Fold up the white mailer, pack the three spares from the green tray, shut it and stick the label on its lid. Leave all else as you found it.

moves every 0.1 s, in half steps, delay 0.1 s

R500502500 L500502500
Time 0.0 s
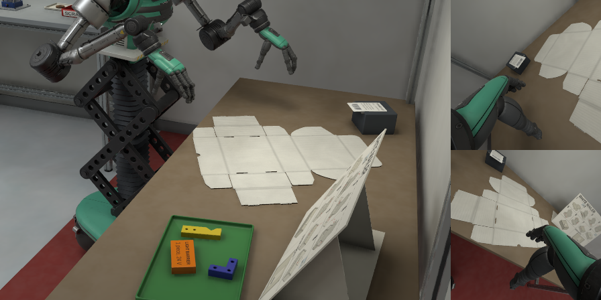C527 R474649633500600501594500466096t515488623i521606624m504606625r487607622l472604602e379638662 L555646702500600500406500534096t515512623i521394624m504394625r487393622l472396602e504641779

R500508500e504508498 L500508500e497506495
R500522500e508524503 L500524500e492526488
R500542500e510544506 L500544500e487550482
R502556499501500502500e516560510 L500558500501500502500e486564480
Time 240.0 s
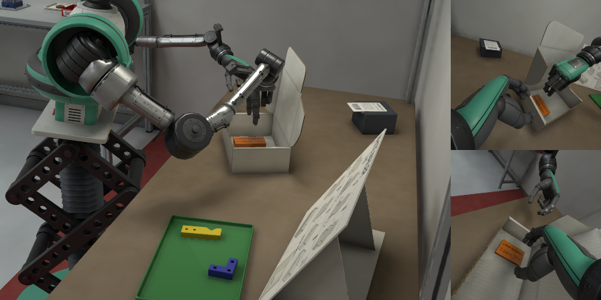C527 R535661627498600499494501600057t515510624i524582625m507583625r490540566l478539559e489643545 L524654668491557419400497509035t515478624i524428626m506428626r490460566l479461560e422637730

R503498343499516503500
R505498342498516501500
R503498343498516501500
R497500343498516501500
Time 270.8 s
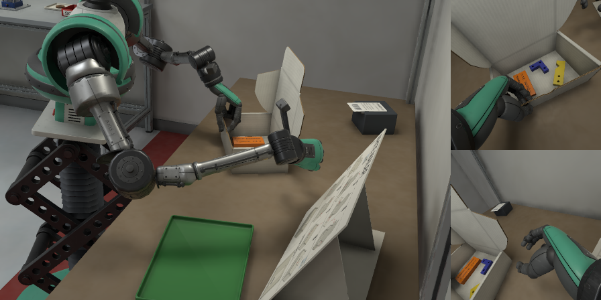C527 R560662568483558580598503519035t515521624i524572625m507572625r490540566l478539560e462649511 L513673635486595472402482490004t515462625i524443626m506444625r490460566l479461560e453645718

L500518500t502483492i498510496m499510495r500500497l500500497
L498518501t503472485i497515493m499515492r500500497
L498518501t504469484i497514494m499515492r500500497l501499497
L496518502499500503500i498511495m499513493r500499497l501499498
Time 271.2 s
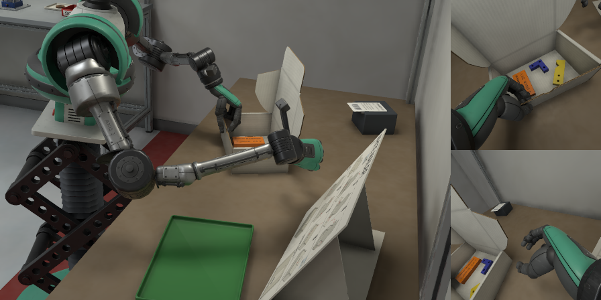C527 R560662568483558580598503519035t515521624i524572625m507572625r490540566l478539560e462649511 L513674635486595472402483490000t515460624i523448624m506447624r490459563l478461558e453645718

L496520502m499512494l501499498
Lr500500497l500500498
L496520502r500499497l500500498
L497522499
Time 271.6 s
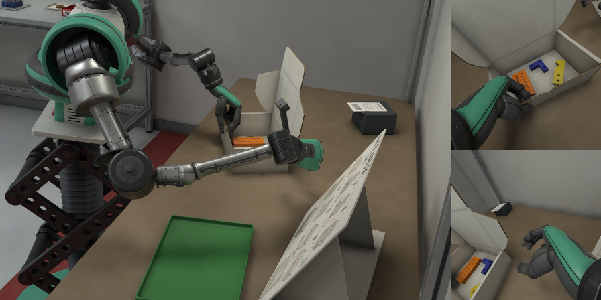C527 R560662568483558580598503519035t515521624i524572625m507572625r490540566l478539560e462649511 L513675635486595471402483491000t516460624i524448624m508447624r490459560l479460555e452645718

Lr500499497l500499498
hold
hold
L496522500i497511495m497513493r500499499l500499499
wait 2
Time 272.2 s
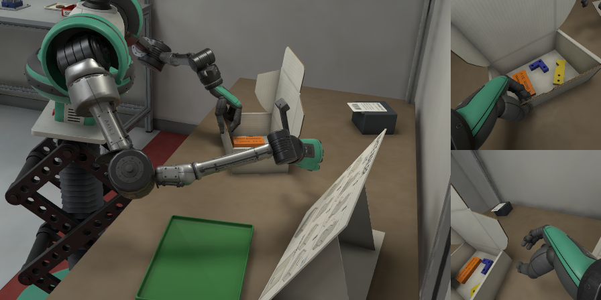C527 R560662568483558580598503519035t515521624i524572625m507572625r490540566l478539560e462649511 L514675635486595471402483491000t516460624i524448624m507447624r490458557l478459552e452645718

hold
L496524502
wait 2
R500504513500502500500
R497504530500504500500
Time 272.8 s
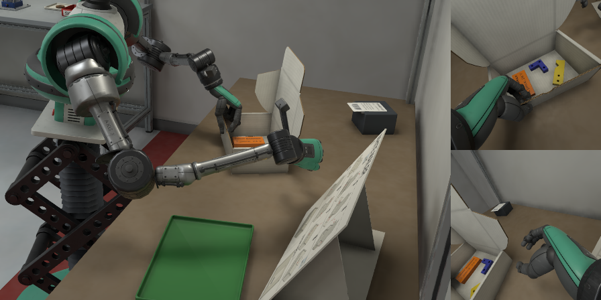C527 R560662568483558580598503519035t515521624i524572625m507572625r490540566l478539560e462649511 L514675635487595471402483491000t516460624i524449624m504447623r490457556l478458551e452645718

R492504553500508500500
R487502564500512500500
R472502556500516500500
R458502541500518500500
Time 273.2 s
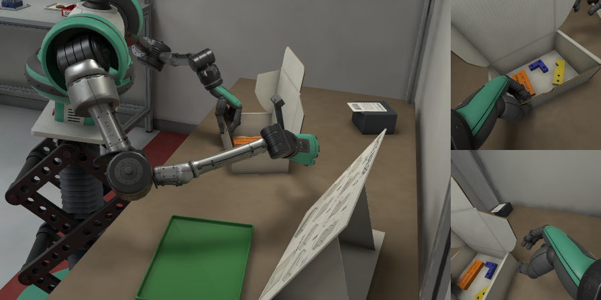C527 R558662577487558580599503514035t515521624i524572625m507572625r490540566l478539560e461651512 L514675635486595471402483491000t516460624i524449624m504447623r490457556l478458551e452645718

R442502526500524500500
R432504529500532500500i499499500
R438504546500542500500
R453502568500550500500
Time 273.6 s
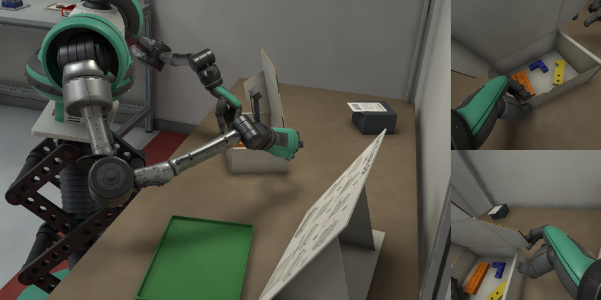C527 R548662583501559581600502497037t515521624i524575626m507572625r490540566l478539560e449653508 L514675635486595471402483491000t516460624i524449623m504448623r490457556l478458551e452645718

R471500583500552500500i499495500
R487502587500552500500i499493499
R498502583500548500500i500493499
R506502575500542500500i501492499
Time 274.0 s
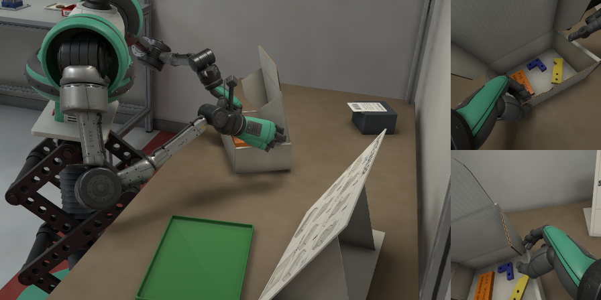C527 R542662596529559575593502463037t515521624i523576626m507572625r490540566l478539560e441666523 L514675635487595471402483491000t516460624i524448624m504448623r490457556l478458551e452645718

R517502558500530500500i501494499
R530504539498516501500
R538506524498508501500i501500500e541496525 L493522499502500504500
R538506515i501502500e547490501
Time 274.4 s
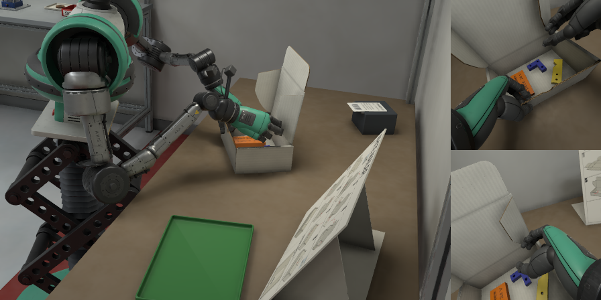C527 R545661608545559567583502444033t515521624i523567624m507572625r490540566l478539560e442672543 L514675635487595471402483491000t516460624i524448624m504448623r490457556l478458551e452645718

R532506511500504500500i501504501e539490499
R526506507i501506501 L494524501
R516504506i500507502
Ri500508501
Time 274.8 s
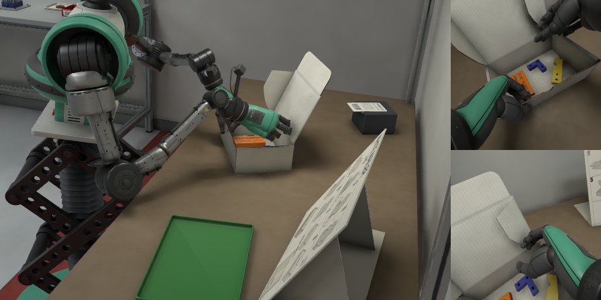C527 R552662610547559566581501441032t515522624i524566624m507572625r490540566l478539560e449671544 L514675635487595471402484490000t516460624i524448624m504448623r490457556l478458551e452645718

Ri500508501
Ri501508501
hold
Ri501506501
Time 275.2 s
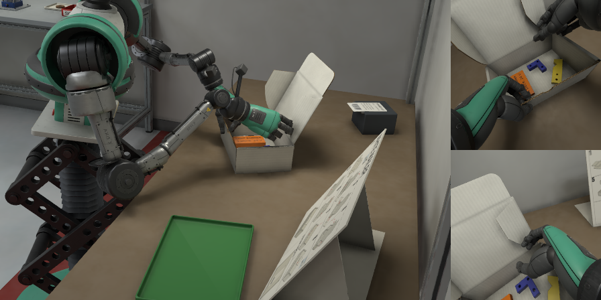C527 R552662610547559566581502441035t515522624i523570625m507572625r490540566l478539560e450671544 L514675635487595471402484491000t516460624i524448624m504448623r490457556l478458551e452645718

hold
Ri500506501
R493504499500498500500
R480504496500494500500
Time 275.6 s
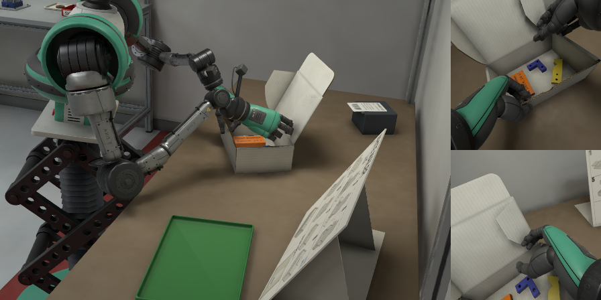C527 R552662610547559566581502441036t515522624i524572625m507572625r490540566l478539560e450671544 L514675635487595471402484491000t516460624i524448624m504448623r490457556l478458551e452645718

R467504492500486500500
R459504484498480501500i501500500
R459504475499474503500i500499500
R466504467501468502500i500498500
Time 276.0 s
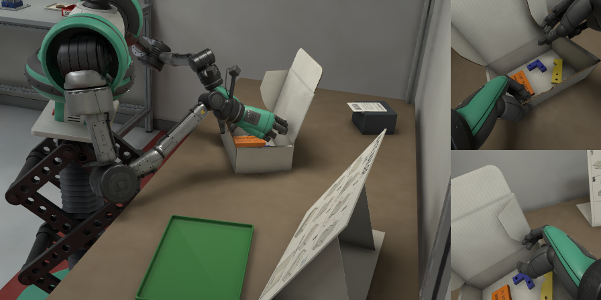C527 R546662609542559569585501448038t515522624i524576626m507572625r490540566l478539560e446670538 L514675635487595471402484491000t516460624i524448624m504448623r490457556l478458551e452645718

R474502460501462502500i500497500
R482498453500456500500e506442384
R490494447500448500500i500498499
R500492440497442499500
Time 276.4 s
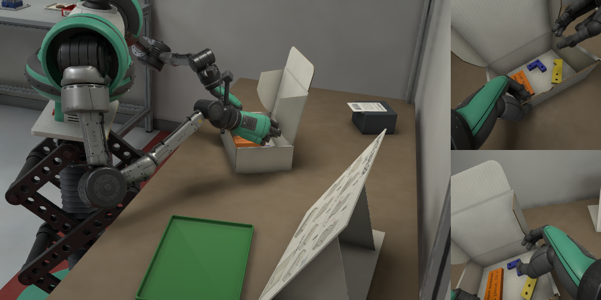C527 R539661601523559577595502470036t515521624i524573626m507572625r490540566l478539560e443664520 L514675635487595471402484491000t516460624i524448624m504448623r490457556l478458551e452645718

R513492436491438495500i500499500e538408410
R531498436482436486500e550436456
R544506440473432477500e558468496
R553512445467432469500e571484519
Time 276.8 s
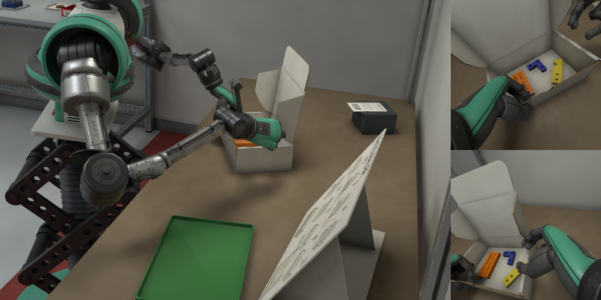C527 R540660589494564577599498510036t515521624i524572626m507572625r490540566l478539560e450647502 L514675635487595471402484491000t516460624i524448624m504448623r490457556l478458551e452645718

R551514450466432467500
R549516454467436469500
R542512459471444472500
R532512471478460477500
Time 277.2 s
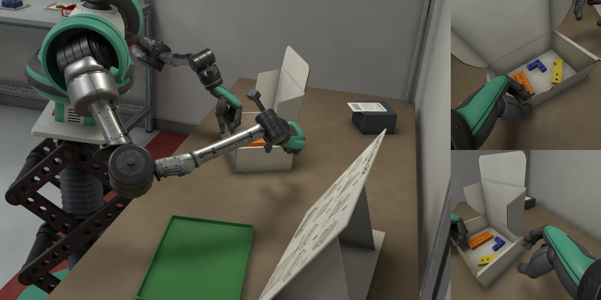C527 R549663578478581554583486555035t515521624i524572626m507572625r490540566l478539560e464644507 L514675635487595471402484491000t516460624i524448624m504448623r490457556l478458551e452645718

R520510481487474486500
R509508491493488495500
hold
hold
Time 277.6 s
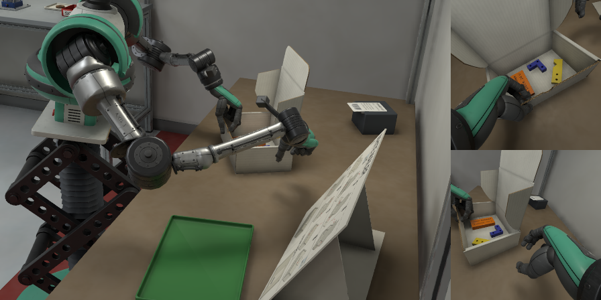C527 R553664573477589540567485572035t515521624i524572626m507572625r490540566l478539560e472642511 L514675635487595471402484491000t516460624i524448624m504448623r490457556l478458551e452645718

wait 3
R503504501
hold
hold
R507506505498494496500 Lt503474488i497510496m501511495
R514508511499488494500 Lt501489496i499504499m501505498
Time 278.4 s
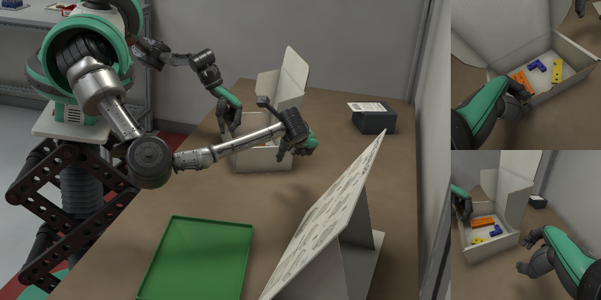C527 R554664573477589540568485572035t515521624i524572626m507572625r490540566l478539560e472642511 L514675635487595471402484491000t516460624i524448624m504448623r490457556l478458551e452645718

R525514519497478488500 Lt500501500i500499500m500499500
R535518525497468484500 Lt500501500
R545524534496456478500 L498508501t500501499i500498499m499498500
R549526541494448474500 L499494503t500501500i500498500m499497500
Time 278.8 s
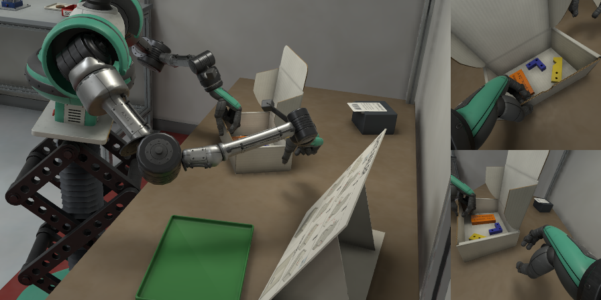C527 R558667576479591535556482581035t515521624i524572626m507572625r490540566l478539560e478641517 L513677635486595471402482491001t516463624i524447624m504447623r490457556l478458551e452646718

R547530551496446473500 L501494502t500504500i500495500m500495500r500501501l500500501
R536528560501448475500 L500494500t499512500i500489501m501488501r500502503l500500503
R516528570508456480500 L500482500t499516500i500483501m502483501r500503504l501502505
R502524577512466488500 L502460499t499518500i500480501m502480501r500501506l501504504
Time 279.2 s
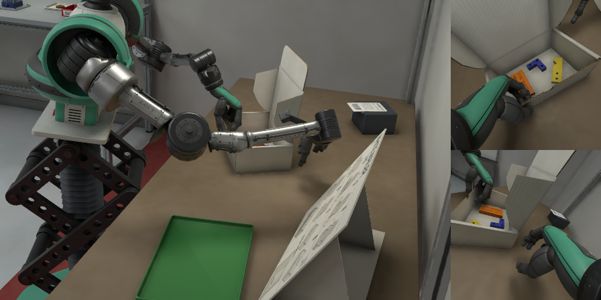C527 R567672585483595527520477595035t515521624i524572626m507572625r490540566l478539560e492635534 L513675635485595472402482490011t516467624i524441624m503441624r490458557l478458552e452646718

R490522580513476494500 L505420496501500497500t500515500i500483501m502484501r500501504l501502504
R489516581512480497500 L513384489503500496500m501490501l500501503
R487514578506486499500 L533366473512498492500t500505500r500500502l500500503e604470445
R488510575503490501500 L557364452520498486500r500500502e634456414
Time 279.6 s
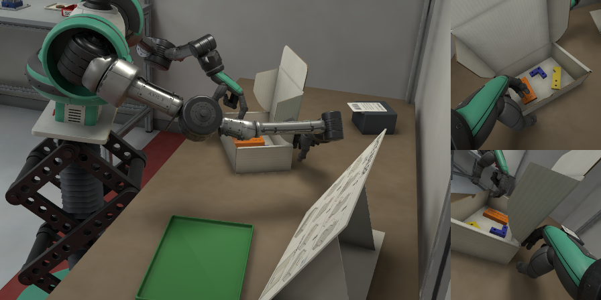C527 R566676601483593531499468595035t515521624i524572626m507572625r490540566l478539560e497631549 L514661634487595472402484490052t515486624i524420625m506420625r490460563l479461558e459644716

R487506560502494504500 L572366438526498481500r500500502e642434395
R486506545500494504500 L578370433529498477500r500500502e629402399
R486502527500496504500 L580372432529496477500e609352422
R486500516500496504500 L586374438526496476500e581316443
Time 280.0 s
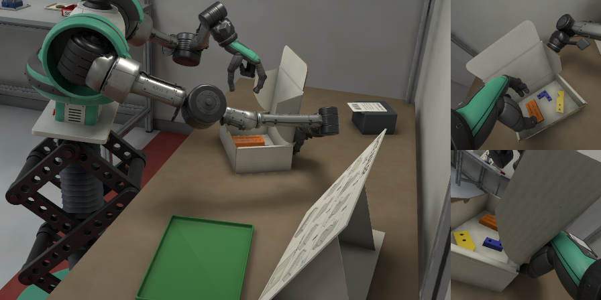C527 R563677614479593532494467594035t515521624i524572626m507572625r490540566l478539560e498628558 L528634625498599487401497487055t515488624i524419625m506419625r490460565l479461559e485631698

L601388460520496481500e546320462
R496502502 L616404483513498485500e522368463
L613434503e509426469
L595466512
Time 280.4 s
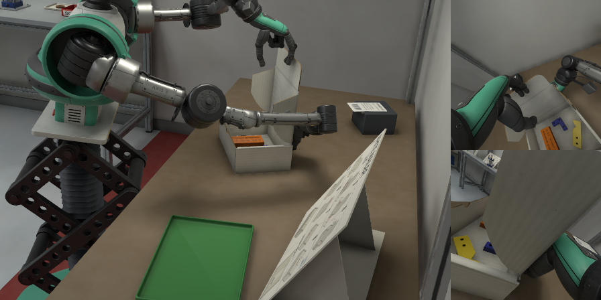C527 R561677616477592531493466594035t515521624i524572626m507572625r490540566l478539560e498628559 L547611616511599503402511485055t515488624i524419625m506419625r490460566l479461559e496599687

L562510512
L533544508
L514560506499500498500
L506552504
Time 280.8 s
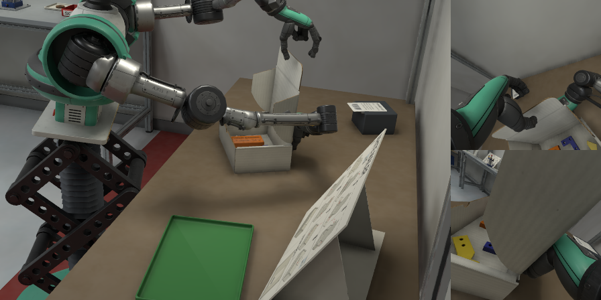C527 R561677616477592531493466594035t515521624i524572626m507572625r490540566l478539560e498629559 L561610617512599503402512486055t515488624i524419625m506418625r490460566l479461560e497597684

L503532501
hold
hold
hold
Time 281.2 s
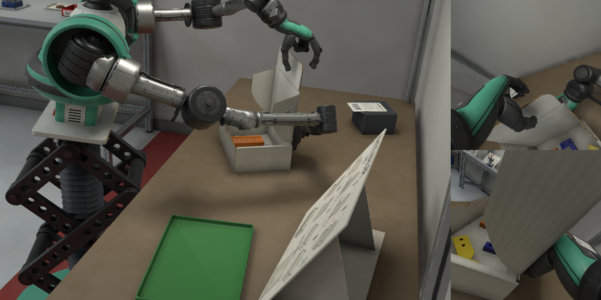C527 R561677616477592531493466594035t515521624i524572626m507572625r490540566l478539560e498629559 L562616617512599503402513485055t515488624i524419625m506418625r490460566l479461560e497601686

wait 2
R498502501
hold
L498502501
hold
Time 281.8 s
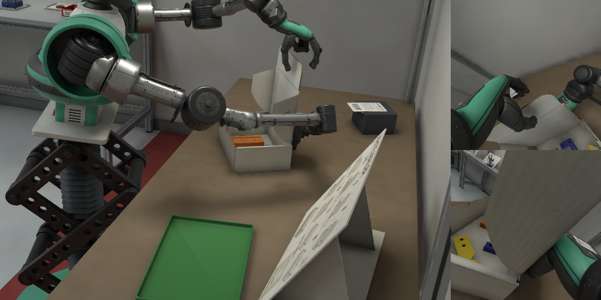C527 R561677616477592531493466594035t515521624i524572626m507572625r490540566l478539560e498629558 L562617617512599503402513485055t515488624i524419625m506418625r490460566l479461560e497601686

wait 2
Ri499500499 L496502500t500494500i500505500m501505500
L492502502500498500500
L489502501i500505500m500505500
L489502501t500496500i500505500m500505500
Ri501500501 L488500499t500497500i500505500m500505500
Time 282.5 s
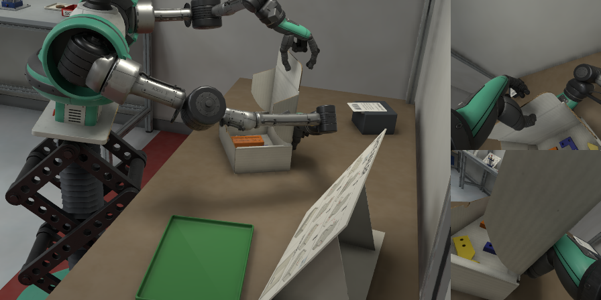C527 R561677616477592531493466594035t515521624i523571625m507572625r490540566l478539560e498629558 L561617618512599503402513485045t515483624i524423625m507423625r490460566l479461560e497601686

L489500501500498500500t500497500i500505500m500505500
L489500501t500497500i500505500m500505500
L489502501500498500500t500497500i500505500m500505500
L488502499t500496500i500505500m500505500
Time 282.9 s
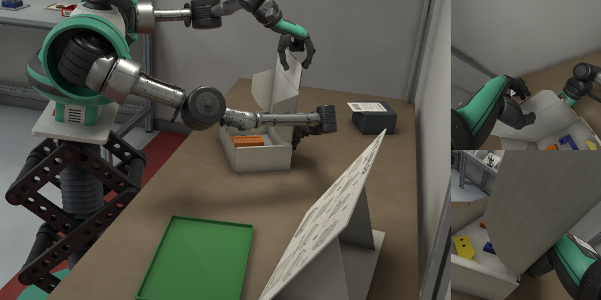C527 R561677616477592531493466594035t515521624i524572626m507572625r490540566l478539560e498629558 L559616618513599503402513484035t515480624i524429625m506429625r490460566l479461560e496601687

Ri500500499 L488502499500498500500t500496500i500505500m500505500
Lt500496500i500505500m500505500
Lt500496500i500505500m500505500
Lt500496500i500506500m500505500
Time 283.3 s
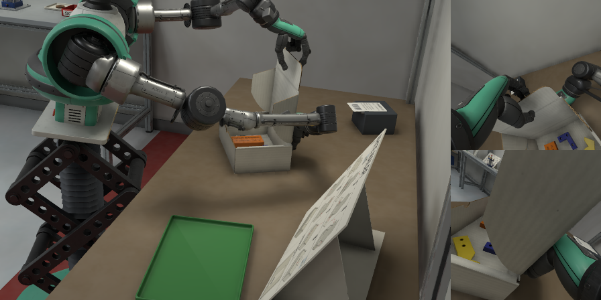C527 R561677616477592531493466594035t515521624i524571625m507572625r490540566l478539560e498629558 L557616618513599503402513483025t515475624i524436626m506436625r490460566l479461560e496601687

L498500501t500496500i500506500m500505500
Lt500496500i500506500m500505500
Lt499496500i500506500m500506500
Lt499496500i500506500m500506500
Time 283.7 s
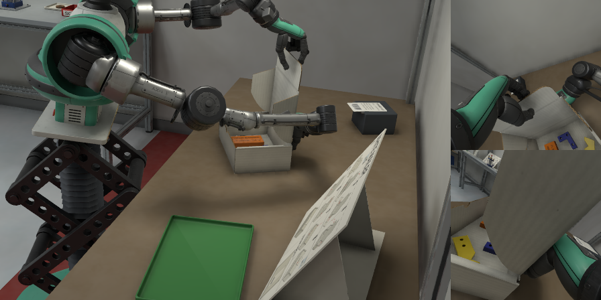C527 R561677616477592531493466594035t515521624i524572625m507572625r490540566l478539560e498629558 L557616618512599503402513483014t516471624i524442626m506442626r490460566l479461560e496601687

Ri500500501 Lt500496500i499506500m500506500
L490504498502500490500t500495500
L480504496506500479500t500495500e494496516
L465508493508502463500t500495500i500501499e492500524
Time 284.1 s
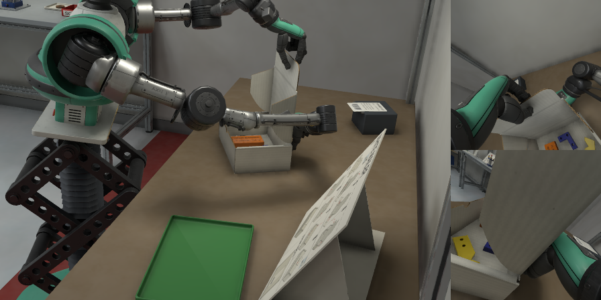C527 R561677616477592531493466594035t515521624i524572626m507572625r490540566l478539560e498629558 L557616618514599503403515483002t515466624i524449626m506448626r490460566l479461560e496601688

L454510492510502448500t501494498i499506498m499504498e490504525
L446520491511502441500t502482493i497512495m499510494r500500498l500499498e492512520
L448526490511500441500t504470485i495517492m498515491r500500497l501500497e496512511
L454536492513500440500t504467484l501500497e500512500
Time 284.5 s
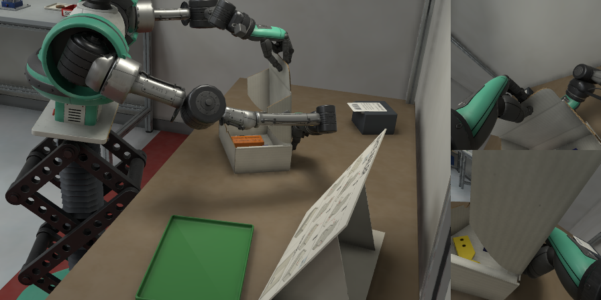C527 R561676616477592531493466594035t515521624i524571626m507572625r490540566l478539560e498628559 L549617617545589509412546485000t515465624i524451625m506451625r490460565l479461559e494602692

Ri500501499 L458542492513500440500t504469485i495517492r500500497l501499497e504514489
L465550493513502440500r500500497l501500498e506516481
L473558495513502440500m497515491l500500498e509520473
L485562496514502442500r500500497l500500498e504548476
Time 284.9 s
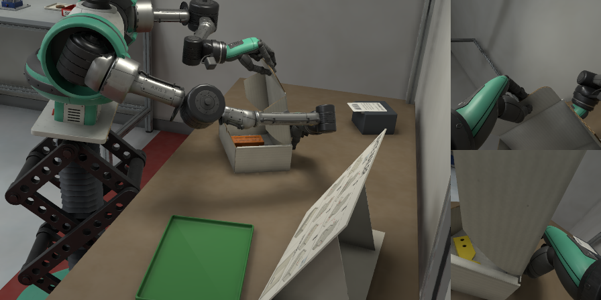C527 R560676616477592531494467594035t515521624i523571625m507572625r490540566l478539560e498629559 L541620615577562514439579489000t515461623i523450626m507450625r490460561l479460555e495604691

L493560499514500442500e494582483
L497560499514500442500r500499497l500499498e486596489
Ri501501501 L500558500514500442500e483586488
L502550499512500452500e483562488
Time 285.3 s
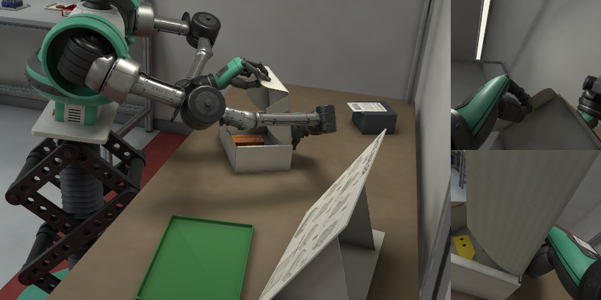C527 R561677616477592531494466594035t515521624i523572625m507572625r490540566l478539560e498629559 L538628615595525517476597496000t515462623i523450626m507450625r491460559l479460553e494617687

L504540500507502465500m498515491r499499499l500499499e487542491
Ri501500500 L504526500505502482500e493520495
Le497510499
L505510502503498501500t504470485r500499499l500499499
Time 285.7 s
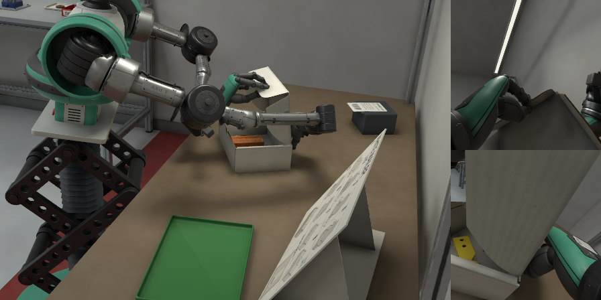C527 R560677616477592531493466594036t515521624i524572626m507572625r490540566l478539560e498629559 L538633615599497517503600501000t515462624i523450626m506450625r490459557l478459552e492627685

L505510502
hold
L502502499500500500500
Ri500499500
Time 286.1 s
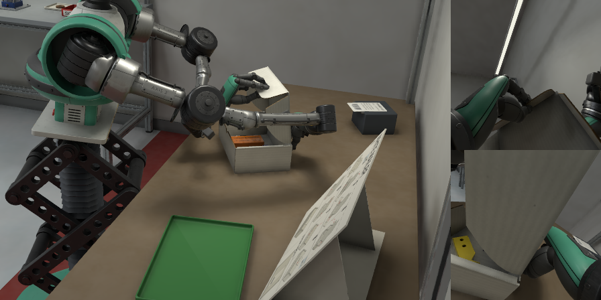C527 R561677616477592531494466594036t515521624i524572625m507572625r490540566l478539560e498629559 L538633615598496517504600501000t515462624i523450626m506450625r490458556l478458551e492627685

hold
Lt504469485i496517492m499514493r500499500
L500502500500500500500
hold
Ri499499500 L502504499
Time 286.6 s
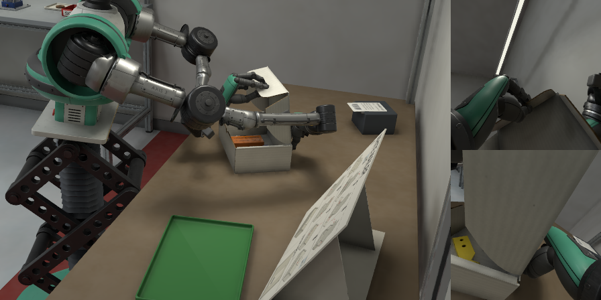C527 R561677616477592531493466594036t515521624i524572625m507572625r490540566l478539560e498629559 L538632615599495516505600501000t515463624i523450625m506451625r490457556l478458551e492627685

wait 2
Lt502482493i497509496m500507496
Ri500501500 Lt500498500i500501500m500501500
Lt500501500i500499500m500499500
Lt500501500i500499500m500499500
Lt500502499i500495501m500498499
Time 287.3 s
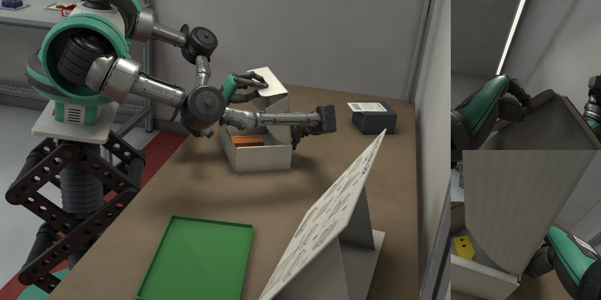C527 R561677616477592531493466594035t515521624i523572625m507572625r490540566l478539560e498629559 L537632615599495516505600501001t514465624i524449626m506449625r490457556l478458551e492627685

Lt500502500m500498500
Lt500507500i501488500m500489500r500501502l500501501
Lt500512500i501482498m499484499r500500504l501502505
Lt501516500i501477496m499477499r500501504l501503505
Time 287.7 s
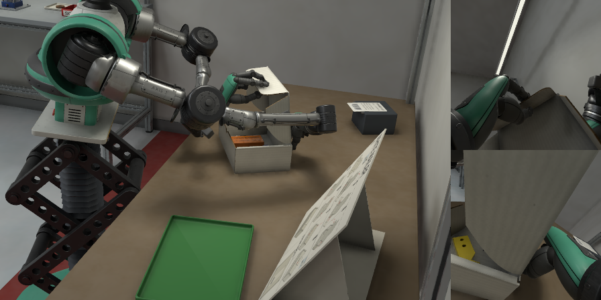C527 R561677616477592531493466594036t515521624i523572625m507572625r490540566l478539560e498629559 L538632615599495516505600501013t514469624i524442627m506441625r490458557l478458551e492627685

Lt501517500i499469494m500476498r500502506l500501504
Lt500511500i498476495m500478497r500502505l500500503
Lt500505500i499492499m501493500r500501504l500500503
Lt500500501i500507503m501504502l500500502
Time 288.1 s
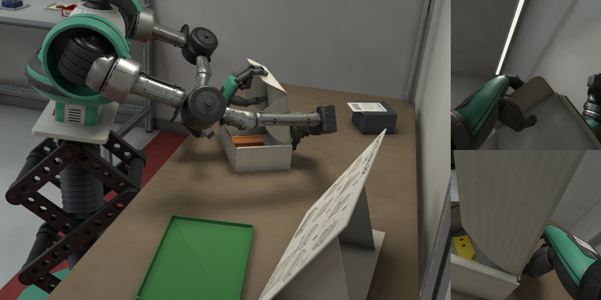C527 R561677616477592531493466594036t515521624i523572625m507572625r490540566l478539560e498629559 L538632615599495516505600501060t515486624i523409621m505413623r490460564l478460557e492627685

Lt500499500i501511504r500500502
Lt500499500i501510503m500506501l501500501
Li500508502
L497502499501498506500i500506501
